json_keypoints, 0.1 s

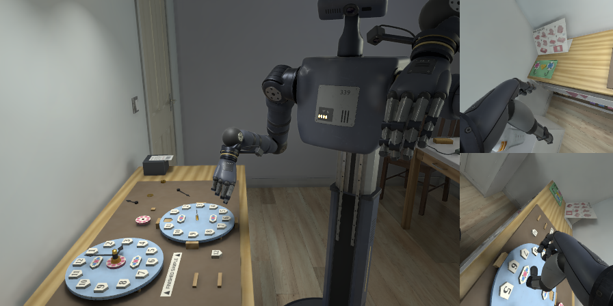R 310 -282 118, 16 -18 -97, 75 67 0, 19, tips 17 23 107, 17 71 108, 6 44 74, -10 40 66, -22 39 59. L 475 269 456, 0 0 -100, -100 0 0, 96, tips 15 12 123, 21 -106 124, 4 -106 125, -12 -107 122, -28 -104 102. Base. Camera 1042 403 607, -71 -64 -30, -66 75 -2
{"right": {"points": [290.5, -259.7, 233.9, 295.0, -294.8, 117.6, 324.4, -268.5, 117.5], "thumb": [17.0, 22.7, 106.8], "index": [16.9, 70.5, 108.1], "middle": [5.7, 43.8, 73.9], "ring": [-9.7, 40.0, 65.9], "little": [-21.5, 38.8, 59.4]}, "left": {"points": [474.4, 268.7, 576.1, 416.5, 268.6, 456.0, 532.5, 268.6, 456.1], "thumb": [15.1, 12.0, 123.1], "index": [21.1, -105.7, 124.2], "middle": [4.0, -106.2, 125.3], "ring": [-12.5, -106.9, 121.5], "little": [-28.1, -104.4, 102.2]}, "base": [0.0, 0.0, 0.000]}

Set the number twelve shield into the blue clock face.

{"right": {"points": [329.8, -251.9, 225.7, 325.5, -276.4, 106.7, 355.0, -250.8, 106.8], "thumb": [16.9, 22.6, 106.8], "middle": [5.7, 43.8, 74.1], "ring": [-9.7, 40.1, 66.0], "little": [-21.5, 38.7, 59.5]}, "left": {"points": [475.5, 268.1, 575.8, 417.5, 268.1, 455.8, 533.5, 268.1, 455.8]}}
